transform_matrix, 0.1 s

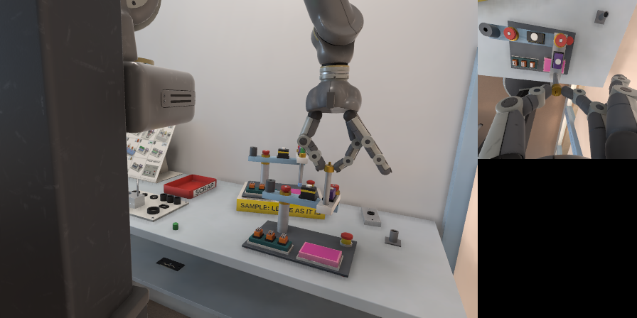R 338 -343 246, 0 -6 -100, -15 -99 6, 15, tips 0 -22 175, 30 106 172, 0 17 177, -30 108 170. Base. Camera -338 -290 385, 95 22 -21, 23 -97 4
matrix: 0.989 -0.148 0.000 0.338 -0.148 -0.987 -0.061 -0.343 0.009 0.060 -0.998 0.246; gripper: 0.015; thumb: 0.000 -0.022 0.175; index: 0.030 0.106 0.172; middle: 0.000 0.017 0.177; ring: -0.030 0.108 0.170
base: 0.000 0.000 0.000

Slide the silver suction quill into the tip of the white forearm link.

matrix: 0.989 -0.148 -0.001 0.338 -0.148 -0.987 -0.061 -0.344 0.008 0.061 -0.998 0.212; gripper: 0.000; thumb: 0.000 -0.003 0.167; index: 0.030 0.109 0.170; middle: 0.000 -0.011 0.164
